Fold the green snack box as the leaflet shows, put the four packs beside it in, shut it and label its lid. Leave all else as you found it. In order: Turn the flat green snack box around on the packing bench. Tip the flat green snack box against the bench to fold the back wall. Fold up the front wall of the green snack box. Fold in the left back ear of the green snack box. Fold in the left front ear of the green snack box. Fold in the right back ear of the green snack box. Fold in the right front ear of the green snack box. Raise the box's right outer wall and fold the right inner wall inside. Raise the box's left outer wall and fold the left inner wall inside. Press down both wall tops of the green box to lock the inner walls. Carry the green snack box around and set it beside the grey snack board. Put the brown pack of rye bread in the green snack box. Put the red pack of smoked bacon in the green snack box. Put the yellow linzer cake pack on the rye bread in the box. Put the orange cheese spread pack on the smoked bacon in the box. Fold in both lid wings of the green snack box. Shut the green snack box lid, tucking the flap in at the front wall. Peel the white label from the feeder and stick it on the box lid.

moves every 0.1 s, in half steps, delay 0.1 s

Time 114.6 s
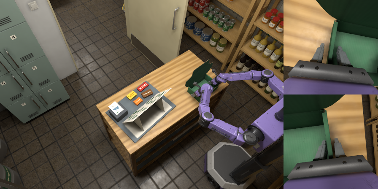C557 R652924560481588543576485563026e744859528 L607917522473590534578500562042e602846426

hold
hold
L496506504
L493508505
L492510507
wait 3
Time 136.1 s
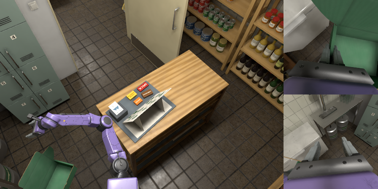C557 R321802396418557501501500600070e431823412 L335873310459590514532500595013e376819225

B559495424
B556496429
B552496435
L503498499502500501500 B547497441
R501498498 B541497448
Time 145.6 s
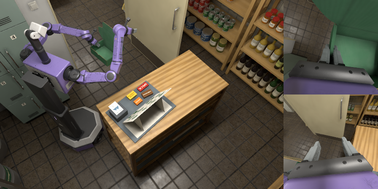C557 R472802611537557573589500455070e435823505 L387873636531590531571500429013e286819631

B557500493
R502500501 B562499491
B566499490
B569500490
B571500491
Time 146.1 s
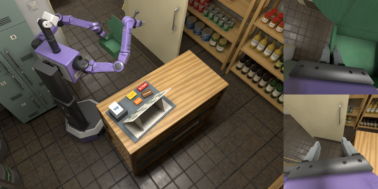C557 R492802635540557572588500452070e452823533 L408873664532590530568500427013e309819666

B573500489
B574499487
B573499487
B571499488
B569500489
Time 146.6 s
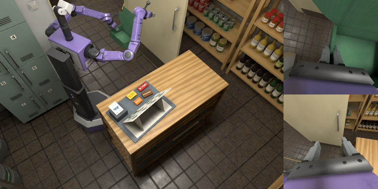C557 R512803659543557570585500448070e466823555 L430873691533590528565500424013e328819693

B566500489
B562500489
B557500489
B551500490
B544500491
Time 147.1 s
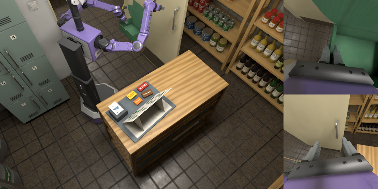C557 R534803682545558568583500445070e486823582 L453874717534590527562500421013e354819726

B538500492
B530500494
B522500496
B514500497
B507500498
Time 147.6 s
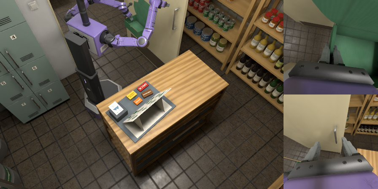C557 R543803690546558567582500443070e493823591 L463874727535590526560500420013e363819737

B503500495
B502500490
B505500482
B508500474
R504502500 L504502500 B510500467
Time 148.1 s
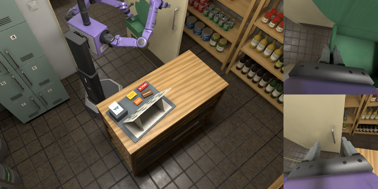C557 R545802685549557566580500440070e493823590 L467873725536590525557500418013e368819740

B512500461
B515499454
R498498495 B517499447
B518499442
B520499438
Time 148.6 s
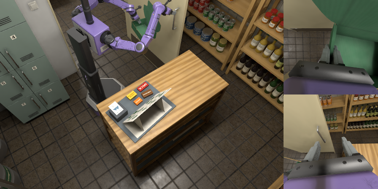C557 R557802660559557557569500428070e489823575 L486873712540590519543500410013e389819743

B522499433
L501498498 B523498428
R501500498 B524498423
B525498420
B526498419
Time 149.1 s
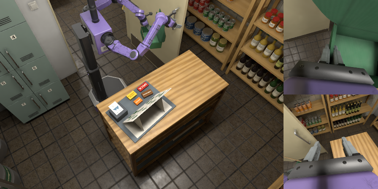C557 R566802617572557539548500412070e479823554 L511873686543590508518500402013e424819741

B526498417
L500500500 B527498415
R498500499 B527498414
B527497414
B527497415
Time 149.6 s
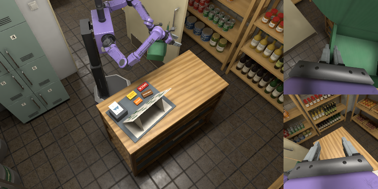C557 R561802566580557515519500402070e459823533 L531873648543590494487500401013e464819728

B527498417
B526498420
B525498421
B524498424
R497498501 B522498429
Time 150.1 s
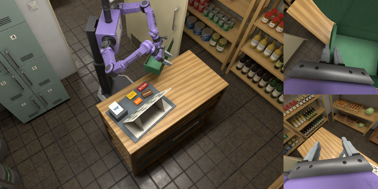C557 R542803519581557490488500401070e434823518 L538873607539590482458500409013e498819703

B521498433
B520498437
B518498443
R501500503 B516498450
B514498456
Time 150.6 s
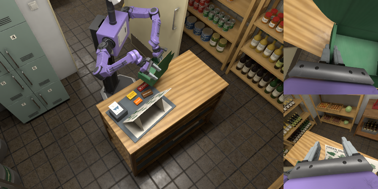C557 R516803487576557470464500407070e409823513 L534873573534590472436500423013e521819672

R501498503 L500498504 B512499463
R501498503 B509499470
B507499476
R502498505 B505499482
R502498505 L501498503 B503499490
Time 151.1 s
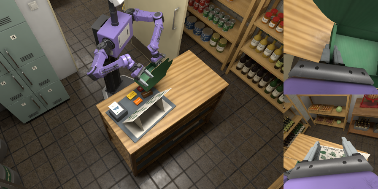C557 R504802476573557463454500411070e400823512 L530873560531590469429500430013e528819659

hold
L501498503
hold
hold
hold
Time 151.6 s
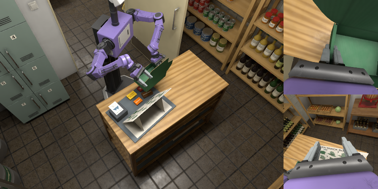C557 R503802476573557462454500411070e400823512 L530873559530590469428500430013e528819659

hold
R500500500
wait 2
B500500500
Re492490503
Re487484505
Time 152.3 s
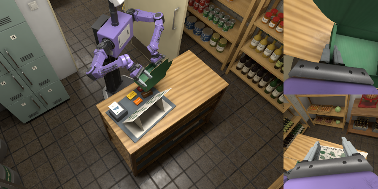C557 R503802475573557462454500411070e399823512 L530873559530590469428500430013e528819659

Re483476507
R499498502
Re486480506
Re486482506
hold
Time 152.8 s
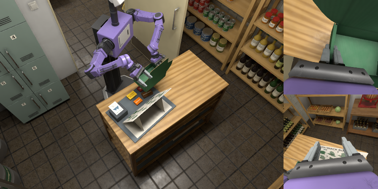C557 R503802476573557462454500411070e397820513 L530873559530590469428500430013e528819659

hold
hold
hold
R498520517504514500500 L526526528
R495542533511528501510 L553552555500502500500
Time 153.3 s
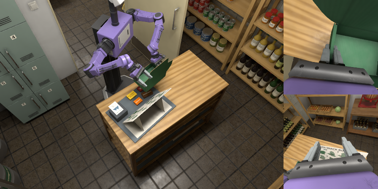C557 R503803476572557461453500412070e395818514 L530874560531590469428500430013e529819660

R494560548515540501500 L575574579499504502500
R496564554517544502500 L580578586499504502500
R494566553517546502500 L581580589499504502500
R491566549517546502500 L580580586500504500500
R490568548517544502500 L579580584
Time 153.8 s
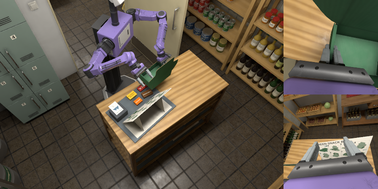C557 R502816486558563448428509431080e395819514 L547890577529590467426499432013e537828677

R491566549517544502500 L579580584500504500500
R492566552516544503500e524480501 L578580585500504500500
R492566552516544503500e530472503 L578580585
R492564552516546503500e535476502 L566576570500502500500
R491566549517546502500e539478502 L548572552500502500500
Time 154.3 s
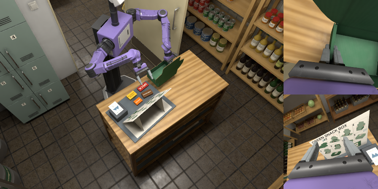C557 R500830497539570440410515459080e400816514 L563907594528590467424500434013e539836693

R491568549517544502500 L526564528
R490566547517544502500 L512554512
R491566549517544502500 L503536504
R490566551517544502500 L499518502500500500521
R492566552517544502500 L498512504
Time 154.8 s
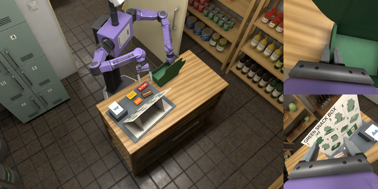C557 R498843506520577440402517489080e407812514 L567916597529589466424500435013e538841695

R493568550517544502500 L499502502
R494568548517544502500 L488462512
R491566549517544502500 L475420528500502500500
R490566551517544502500 L474390543500506500500
R490564553517544502500 L483386552500514500500
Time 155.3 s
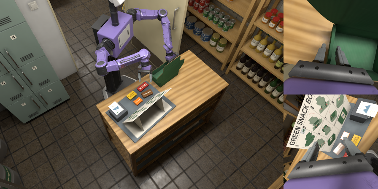C557 R497857516501584446404516523080e417812515 L565910600528590466424500435034e538838697

R490564551517544502500 L507398555498524499500
R493566550517544502500 L528416556497536501500
R494568548517544502500 L544428555497542501500
R493568550517544502500 L551432554497546501500
R491566549517546502500 L552434552497546501500
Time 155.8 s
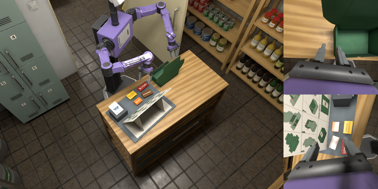C557 R495873528483590460418510557080e428817515 L569890613519589459410499456034e535829715

R491566549517546502500 L549436549498548499500
R491566549517544502500 L548446535496548498500
R492564547517542502500 L544456515496548498500
R493544532513530500500 L540470491496546500500
R497524516 L537480469498546499500
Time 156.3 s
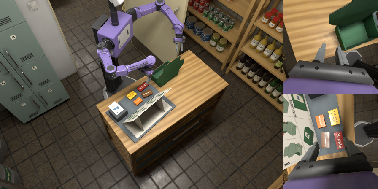C557 R494886538472594478440501580080e433827515 L579879619505588453401499488034e534827717

L532492449498546499500
L529500436496546498500
L528506429496546498500
L529506427496546498500
L530508426496546498500
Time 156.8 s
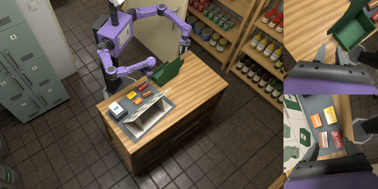C557 R494887538472594480441500581080e432828515 L586878606488587453402499522034e538828696

L528506429496544498500
L518504449498532499500
L509502473
hold
hold
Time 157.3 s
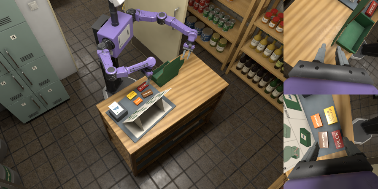C557 R494887538472594480441500581080e432828515 L589879596479587455409499542034e536830675

hold
hold
L501500498
R501504494
R511520472501506498500
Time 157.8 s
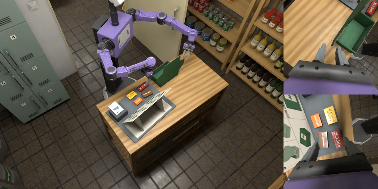C557 R494887538472594480441500581080e432828515 L589879596479587455409500542034e536830675

R522542446503514495497
R532574435504518493500
R534592441504516493500
R524576461503510495500
hold
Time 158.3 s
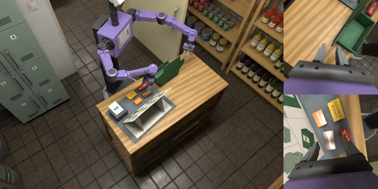C557 R499899528474595485449500586077e433834514 L589879596479587455409500542034e536830675

hold
hold
hold
hold
hold
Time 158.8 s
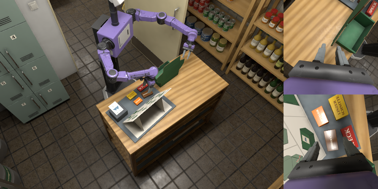C557 R499902527475596485450500587077e433836515 L589879596479587455409500542034e536830675

hold
hold
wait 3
R502498501
hold
hold
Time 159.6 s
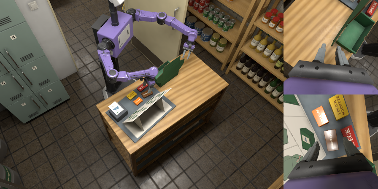C557 R500902527475596485450500587077e433836515 L589879596479587455409500542034e536830675

hold
hold
R499536497500502500500
R500570496500502500497
R497588496
R499580497500500500497
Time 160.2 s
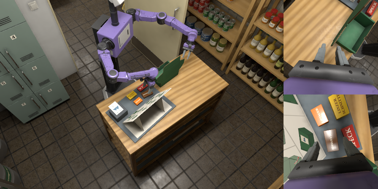C557 R500906527474596486451500587074e434838515 L589879596479587455409500542034e536830675

R498568499
R500560500
R500540500
R500522500
hold
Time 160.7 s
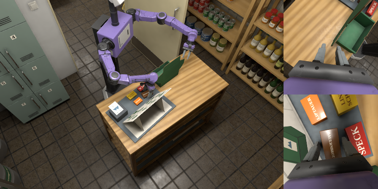C557 R499921526474595486451500587071e435845516 L589879596479587455409500542034e536830675

hold
hold
R499498502500500500497
hold
hold
R500500500500500500497
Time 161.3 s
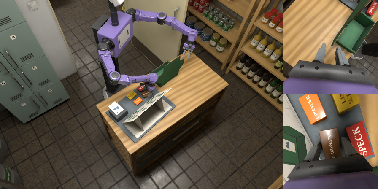C557 R500922526474596486451500587068e435845516 L589879596479587455409500542034e536830675

hold
R500500500500500500497
hold
R500500500500500500497
hold
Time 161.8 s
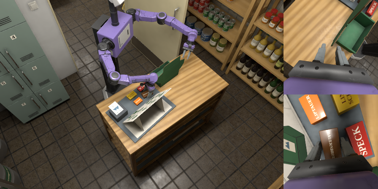C557 R500922526474596486451500587062e435845516 L589879596479587455409500542034e536830675

R500500500500500500497
hold
R500500500500500500497
hold
R500500500500500500497
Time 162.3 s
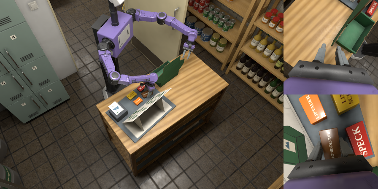C557 R500922526474596486451500587054e435845516 L589879596479587455409500542034e536830675

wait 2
R500484500
R500456500e494484495
R499426506500494500500e488474492
R501404521500484500500e488460492
R499408533500472500500
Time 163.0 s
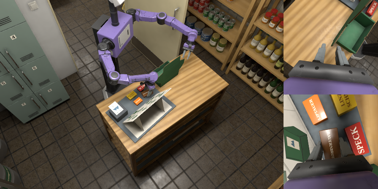C557 R500914527475596485449500586053e434842515 L590879596479587455409500542034e536830675

R501426543500460500500
R501448552500454500500
R502460559500452500500 L500500500
R502464563500452500500
R503468562500452500500
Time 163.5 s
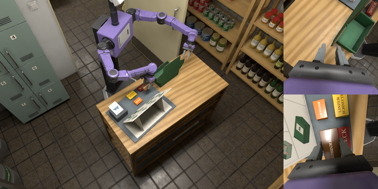C557 R500901535480596479429500570053e434836515 L589879596479587455409500542034e536830675

R505468563500452500500
R507470563500452500500
R514470563500452500500
R519470561500452500500
R528474556500450500500
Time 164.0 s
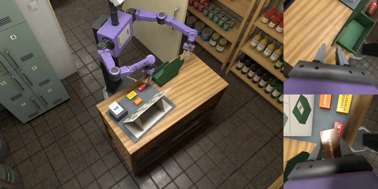C557 R502894550489596473407500538053e440830518 L589879596479587455409500542034e536830675

R537478552500450500500
R544486546500452500500
R549498546500452500500
R551508545500452500500
R551514541500452500500
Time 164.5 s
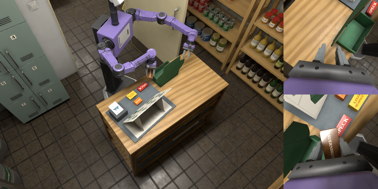C557 R509891559498596471400500506053e447828521 L589879596479587455409500542034e536830675

R555514538500452500500
R558514535500452500500
R562512533500450500500
R561512530501450498500
R560512527501450498500
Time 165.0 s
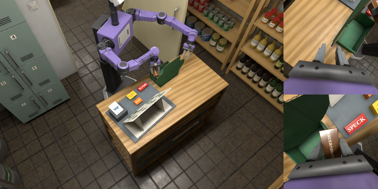C557 R521894567508596472404499471053e455829527 L589879596479587455409500542034e536830675

R564514529501452498500
R562528528500454500500
R555550525500460500500
R539556517500470500500
R520540510
